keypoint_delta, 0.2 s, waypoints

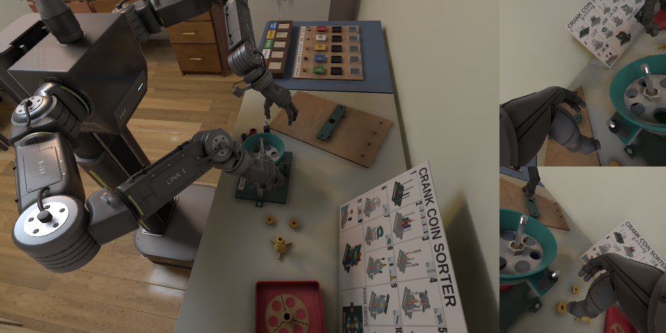R -24 590 377, 0 100 -1, 100 0 2, 45, tips 12 10 104, 20 68 105, 5 68 105, -8 35 52, -18 33 47. L 31 583 604, 1 100 -1, -92 1 39, 58, tips 12 -4 105, 20 -75 105, 5 -75 105, -9 -34 52, -18 -33 47. Base. Camera 1556, -8 80 59, 99 10 0

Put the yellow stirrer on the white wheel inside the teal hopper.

R519534437496500500505499497t500499500i500501500m500500500r500500503l501500502 L562532533494500507505500492t500505500i500497500m501496500r500500501l500500503 B500500500
